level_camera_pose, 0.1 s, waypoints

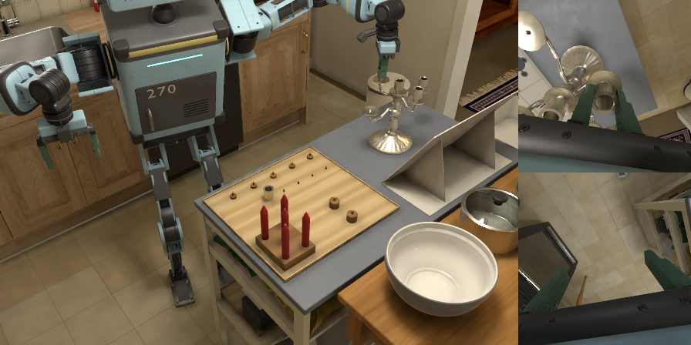R -514 787 1058, 0 100 0, 93 0 37, 110. L 382 832 1547, 0 100 0, 6 0 100, 29. Base. Camera 1077, -2 63 78, 100 4 0
R371697514500600500593500537110 L595708637500600500506500600029 B500500500

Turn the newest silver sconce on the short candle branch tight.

R372697514500600500593500537110 L596708637500600500533500594000
